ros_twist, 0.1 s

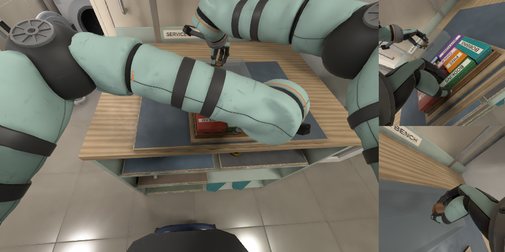R 722 -142 77, 0 0 -100, 70 -72 0, 23, tips 13 20 105, 18 56 106, 3 55 106. L 456 -147 68, 0 -3 -100, -100 -1 0, 23, tips 13 -20 105, 17 -55 105, 4 -55 105. Base. Head -3 39. Camera 235 -6 404, 55 -4 -83, -5 -100 2

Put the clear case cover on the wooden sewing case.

right_twist: {linear: {x: 0.000, y: 0.000, z: 0.000}, angular: {x: 0.00, y: 0.00, z: 0.00}}
right_gripper: {position: 0.007}
right_thumb: {thumb_x: 0.000, thumb_y: 0.000, thumb_z: 0.000}
right_index: {index_x: -0.007, index_y: -0.017, index_z: -0.003}
right_middle: {middle_x: -0.002, middle_y: -0.018, middle_z: 0.000}
left_twist: {linear: {x: 0.000, y: 0.000, z: 0.000}, angular: {x: 0.00, y: 0.00, z: 0.00}}
left_gripper: {position: 0.026}
left_thumb: {thumb_x: 0.000, thumb_y: 0.000, thumb_z: 0.000}
left_index: {index_x: 0.011, index_y: -0.002, index_z: 0.006}
left_middle: {middle_x: 0.010, middle_y: -0.015, middle_z: 0.001}
cmd_vel: {linear: {x: 0.000, y: 0.000}, angular: {z: 0.00}}
head: {pan: 0.00, tilt: 0.00}
